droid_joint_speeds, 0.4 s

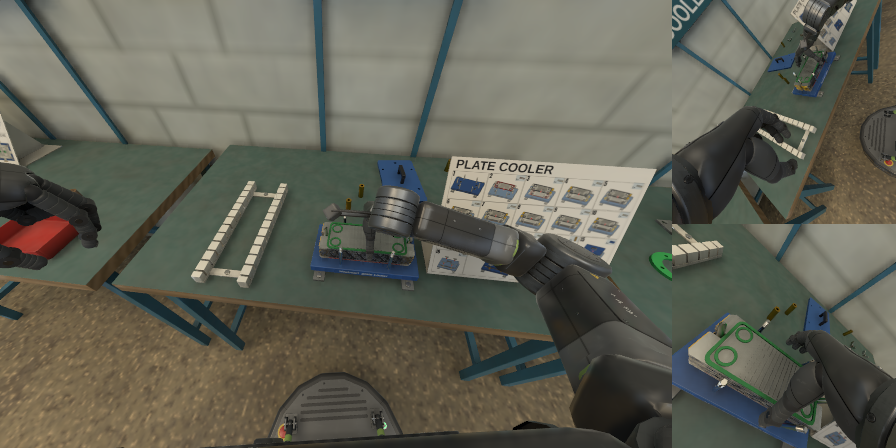R joints 63 34 -67 122 34 -101 77, 448 -106 90, 2 -1 -100, 99 -11 2, 96, tips 17 -18 120, 21 111 121, 4 113 122, -13 112 118, -29 114 95. L joints 118 96 -73 126 121 -88 -6, 268 331 312, 0 0 -100, -69 72 0, 34, tips 15 -22 124, 24 -71 125, 6 -71 125, -10 -40 66, -22 -39 60. Torso joints 300. Base. Head -3 46. Camera 88 -2 539, 67 -3 -74, -5 -100 0

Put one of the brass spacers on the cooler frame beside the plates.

[0.02, 0.00, 0.02, 0.01, 0.02, -0.02, 0.00, 0.00, -0.003, 0.001, 0.000, 0.000, 0.000, 0.000, 0.000, 0.000, 0.000, 0.000, 0.000, 0.000, 0.000, -0.007, 0.005, 0.00, 0.00, 0.00, 0.00, 0.00, 0.00, 0.00, 0.65, 0.000, 0.000, 0.000, 0.000, 0.000, 0.000, 0.000, 0.000, 0.000, 0.000, 0.000, 0.000, 0.000, 0.000, 0.000, 0.000, 0.000, 0.000, 0.000, 0.00, 0.00]
